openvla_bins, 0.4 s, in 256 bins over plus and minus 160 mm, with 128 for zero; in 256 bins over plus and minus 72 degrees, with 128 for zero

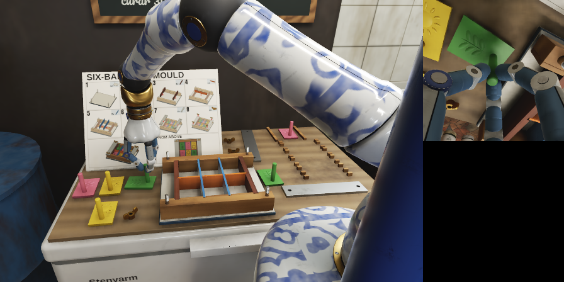R -178 69 760, -1 89 47, 100 -1 4, 6, tips 0 -12 146, 9 5 146, -9 5 145. Base. Camera 1336, 1 -89 -46

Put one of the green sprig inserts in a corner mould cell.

128 125 126 128 128 128 10 128 131 126 126 127 126 130 127 126 128 128 128
